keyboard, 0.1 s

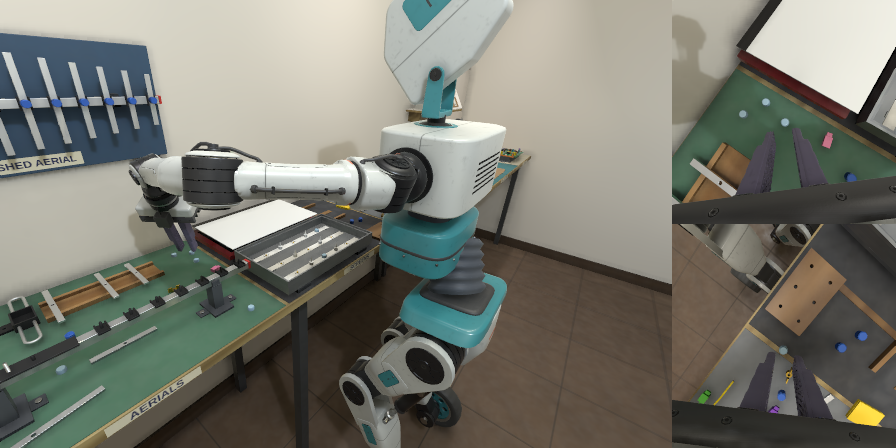R 213 436 1118, 0 100 0, -99 0 16, 26. L -401 435 759, -1 93 38, 100 0 1, 26. Base. Camera 1306, 1 42 91, 100 -3 0

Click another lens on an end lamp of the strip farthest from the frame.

R> f9
